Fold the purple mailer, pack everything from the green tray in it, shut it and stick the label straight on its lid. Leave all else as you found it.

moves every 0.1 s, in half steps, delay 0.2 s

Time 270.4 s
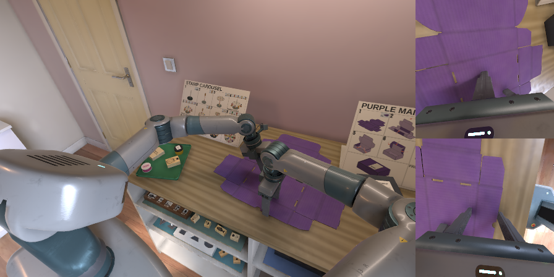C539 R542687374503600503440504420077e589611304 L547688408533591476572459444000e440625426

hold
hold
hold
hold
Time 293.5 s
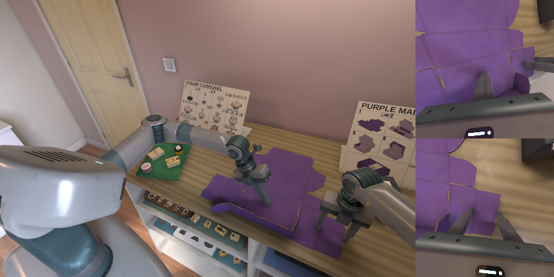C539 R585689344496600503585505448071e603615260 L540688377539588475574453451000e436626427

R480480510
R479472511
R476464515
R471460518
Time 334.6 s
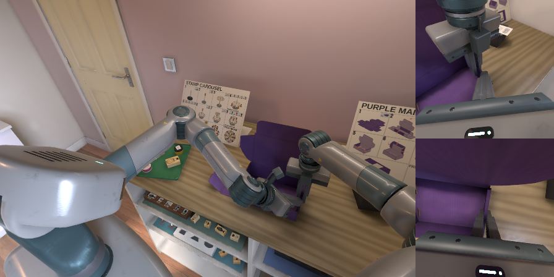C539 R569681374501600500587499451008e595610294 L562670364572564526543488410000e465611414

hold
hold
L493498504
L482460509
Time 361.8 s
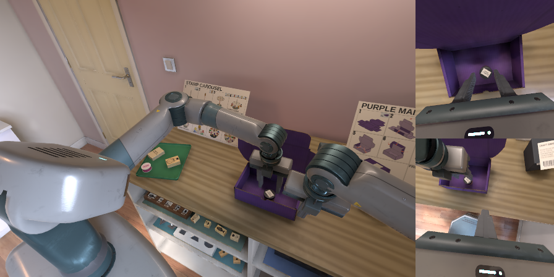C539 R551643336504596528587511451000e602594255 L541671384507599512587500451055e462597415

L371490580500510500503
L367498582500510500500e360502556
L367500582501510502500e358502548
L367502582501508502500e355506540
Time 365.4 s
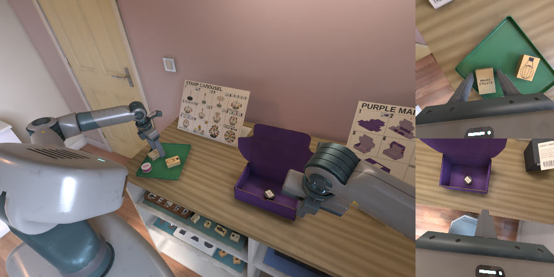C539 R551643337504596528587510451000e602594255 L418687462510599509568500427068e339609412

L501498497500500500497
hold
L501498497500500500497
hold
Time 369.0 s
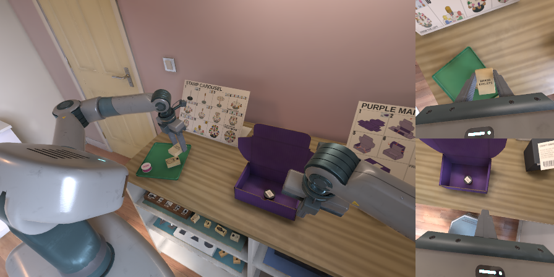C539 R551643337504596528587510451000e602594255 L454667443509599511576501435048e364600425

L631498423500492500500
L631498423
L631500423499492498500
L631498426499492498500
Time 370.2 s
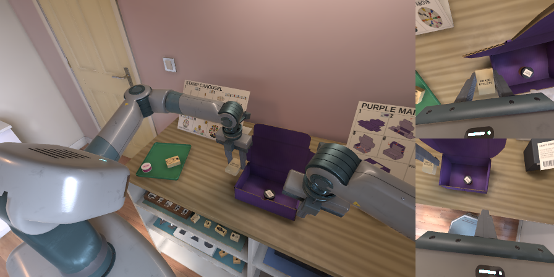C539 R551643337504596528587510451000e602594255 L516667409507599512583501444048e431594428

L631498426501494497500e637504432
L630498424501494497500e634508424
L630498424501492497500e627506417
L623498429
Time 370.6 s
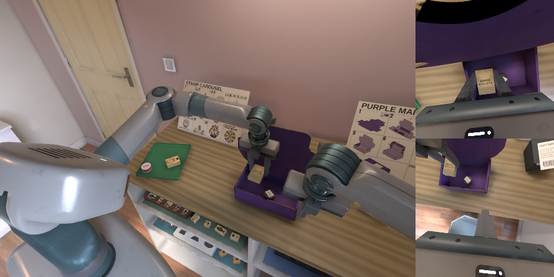C539 R551643337504596528587510451000e602594255 L537667398506599511585501447048e453594420

L588498449501494497500
L550496470
hold
hold
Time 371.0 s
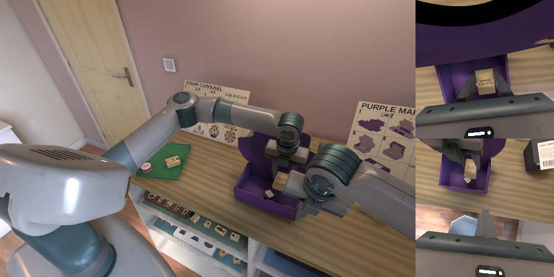C539 R551643336504596528587510451000e602594255 L556668387506599512587500450048e472595407

hold
hold
L499498498
hold
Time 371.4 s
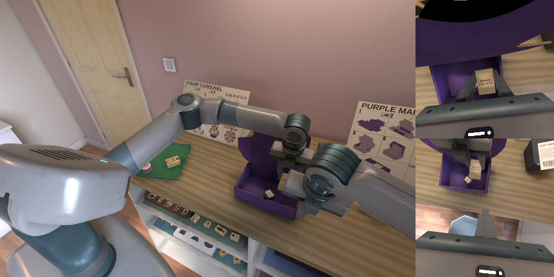C539 R551643337504596528587510451000e602594255 L559668386507599512587500451048e474595406

L496498500
L494498502
hold
hold
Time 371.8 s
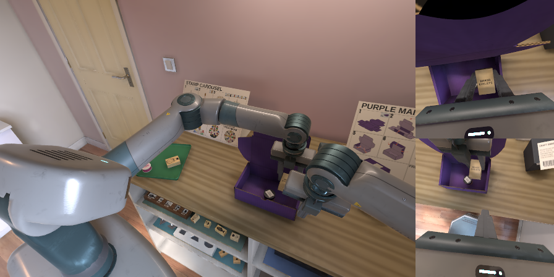C539 R551643337504596528587511451000e602594255 L559668386507599512587500451048e474595406

hold
L498532501
L499568503
L499596503
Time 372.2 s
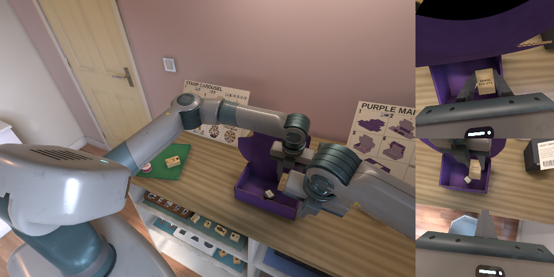C539 R551643337504596528587511451000e602594255 L559668386507599512587500451048e473595406

L498600501e509560499
L497582502
L497560499
hold
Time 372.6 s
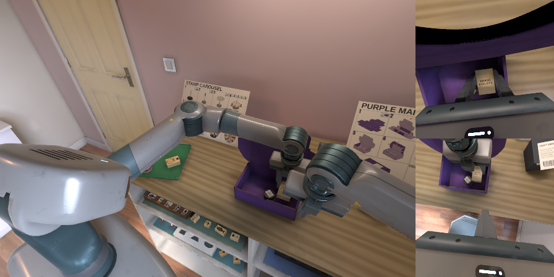C539 R551643337504596528587510451000e602594255 L559681386507599512587500451048e474603406

L496516498
L497504499
hold
hold
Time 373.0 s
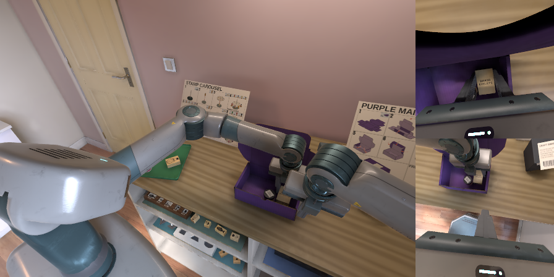C539 R551643337504596528587510451000e602594255 L559687386507599512587500451048e475607406

hold
L497498499500500500511
hold
hold
hold
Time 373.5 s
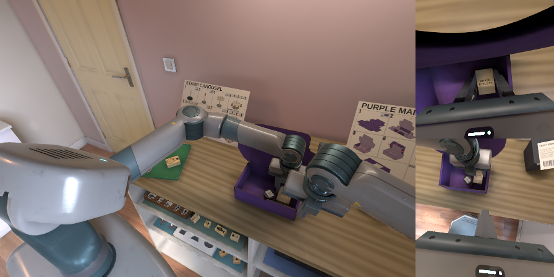C539 R551643337504596528587511451000e602594255 L559688386507599512587500451059e475607406

L497474499
L497434499
L492394503
L483372506500502500500e483424506
L455384519500506500500
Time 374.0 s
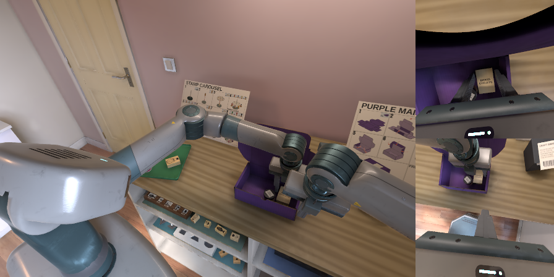C539 R551643337504596528587511451000e602594255 L559685386507599512587500451059e474605406

L420420534500514500500
L387458550500518500500
L370484560500522500500
L362496562498522501500e370498576
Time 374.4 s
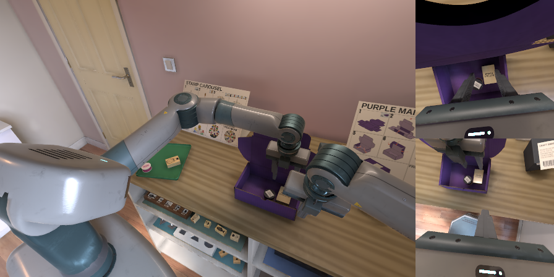C539 R551643336504596528587511451000e602594255 L554668389507599512586500449059e469595410

L361500560498522501500
L361502560499522503503
L359502562499524503500
L357502563501524502500
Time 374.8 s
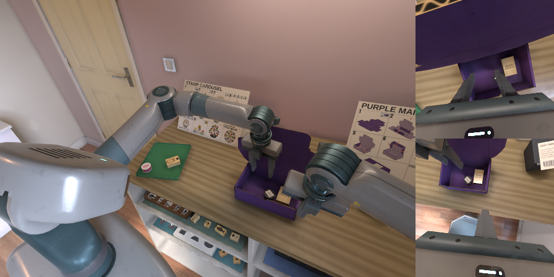C539 R551643337504596528587511451000e602594255 L534666398509599511579499439059e449593422

L357502563500524500500e351508538
L359502562500522500500e350508529
L360502563498522501500e349508520
L362502562499522503500
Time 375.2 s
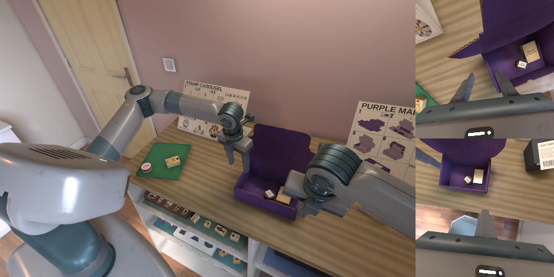C539 R551643337504596528587511451000e602594255 L513666407510599510571500430062e426595430

L362502562499522503500
L361502560501522502500
L359502562500522500500
L359502562500522500500
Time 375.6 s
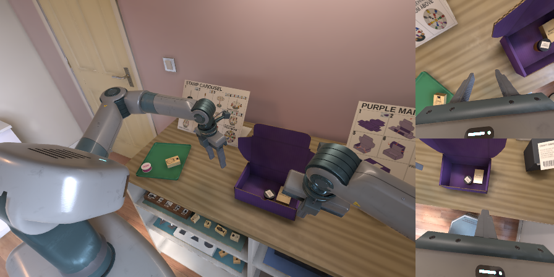C539 R551643337504596528587511451000e602594255 L492667417511599508562500422062e402596432

L359502562500524500500e349516468
L361502560501524502500
L362500559501522502500
L363500561501522502500
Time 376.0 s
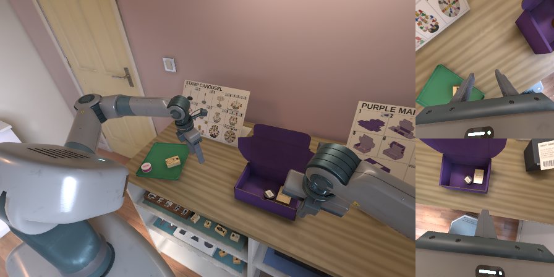C539 R551643337504596528587510451000e602594255 L470667427513599507552499415062e377600429

L362500562501522502500
L383502551500520500500
L423500532
hold
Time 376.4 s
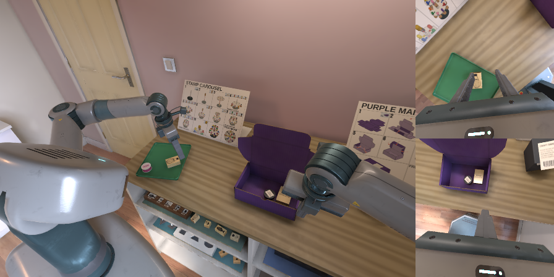C539 R551643337504596528587510451000e602594255 L449668437513599505541500409062e356603422

L486498504
hold
L498498497501500502500
hold
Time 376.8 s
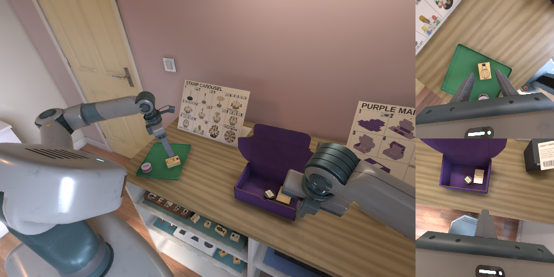C539 R551643337504596528587510451000e602594255 L439668441514599504536499407062e348604417

L501516497
L502546499
L503572498
L503584498e508516505
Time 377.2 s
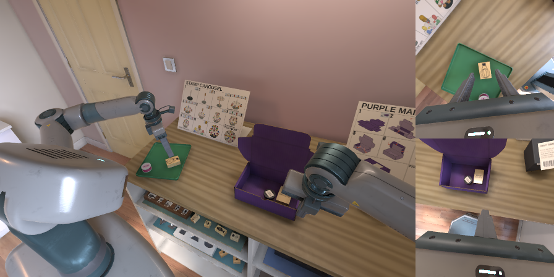C539 R551643337504596528587510451000e602594255 L439668441513599505536500407062e347604417

L502580496500500500497
L501572497
L500556496
hold
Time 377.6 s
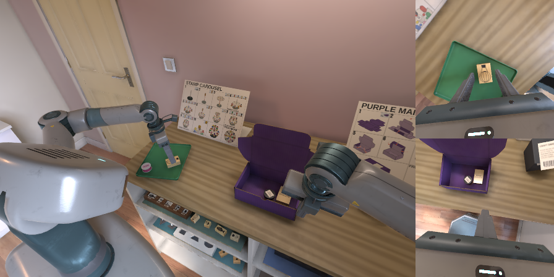C539 R551643337504596528587510451000e602594255 L440678441513599505536500407062e348607418

hold
hold
L499500498
L499498498500500500497
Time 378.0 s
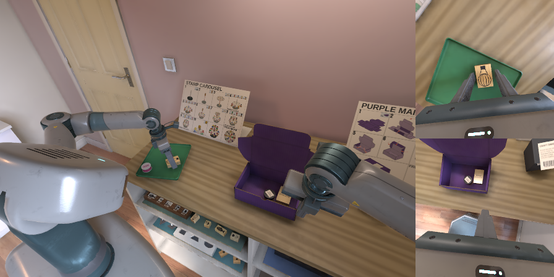C539 R551643337504596528587510451000e602594255 L440687441513599504536499407059e349609418

L499498498500500500496
hold
L501498497500500500497
hold
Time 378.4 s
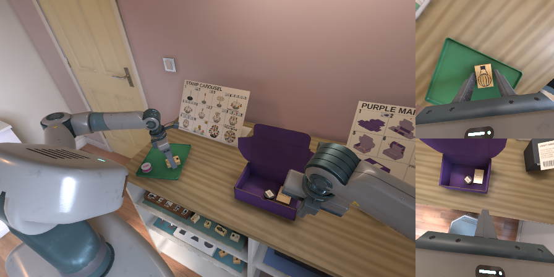C539 R551643337504596528587510451000e602594255 L440687441513599504536499407055e349609418

L501498497500500500497
hold
L499498498500500500497
hold
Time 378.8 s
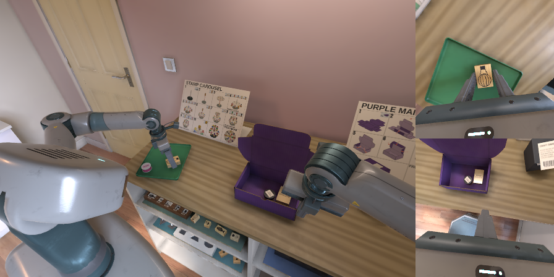C539 R551643337504596528587510451000e602594255 L440687441513599504536499407049e349609418

L499498498502500499497
hold
L501498497500500500497
hold
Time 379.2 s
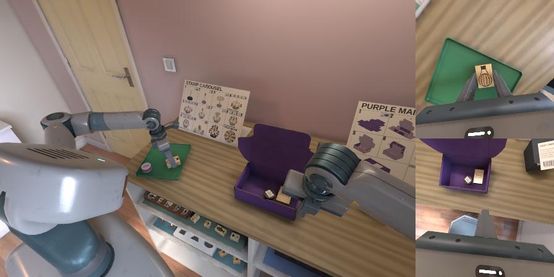C539 R551643337504596528587510451000e602594255 L440687441513599504536499407044e349609418

hold
L499498498500500500496
L499498498500500500509
hold
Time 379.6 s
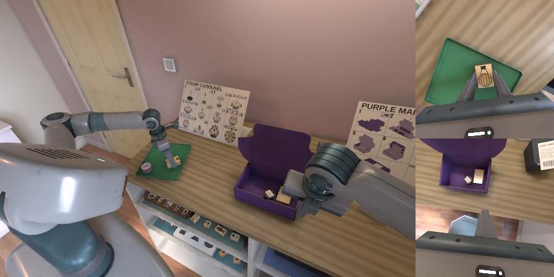C539 R551643337504596528587510451000e602594255 L440687441513599504536499407043e349609418

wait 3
L501462497
L505426497500498500500
L523398488502492499500
L546394475500484500500
L574412460501476502500e569460534
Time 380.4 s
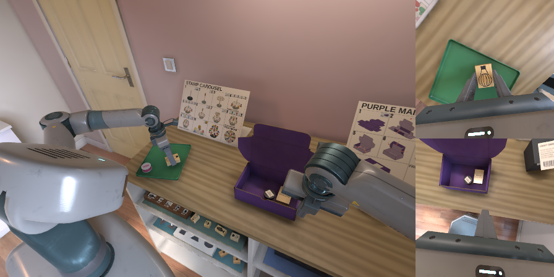C539 R551643337504596528587510451000e602594255 L440682441513599504536499407044e348608418

L596432450501472502500
L611458443501472502500
L618476439500472500500
L621488437499474498500
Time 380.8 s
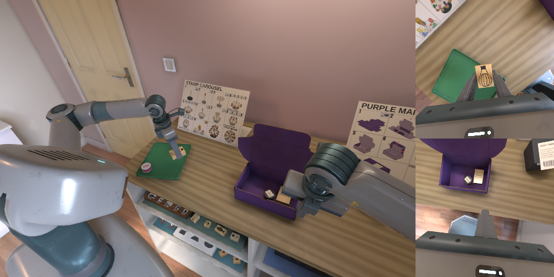C539 R551643337504596528587510451000e602594255 L451669435512599507547500412044e356603422

L623496436499474498500
L623498436499476498500
L623500436500476500500e644480525
L623500436500476500500
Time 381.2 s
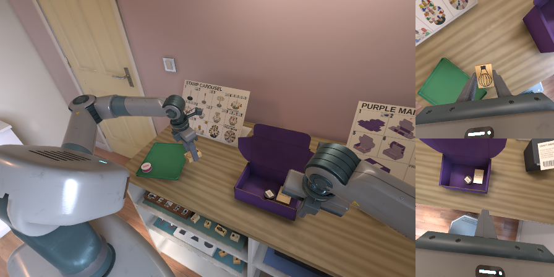C539 R551643337504596528587510451000e602594255 L467667428511599508558500419044e375599429

L623500436502476499500
L623500436501476497500
L623500436501476497500
L624498438499476498500
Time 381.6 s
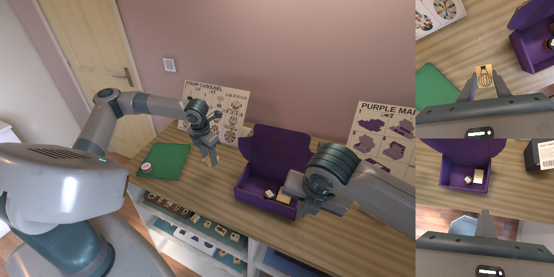C539 R551643337504596528587510451000e602594255 L489667417509599510569501428044e398596432

L623498436499476498500e649492476
L623498436499476498500e646490469
L623500436502476499500
L623500436502476499500
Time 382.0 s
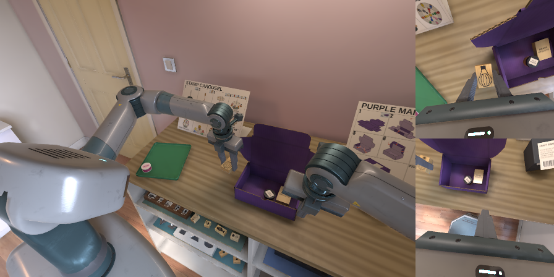C539 R551643337504596528587510451000e602594255 L506667409508599510577500436044e421595431

L616500440501476497500
L585498455
L548498474501490497500
hold
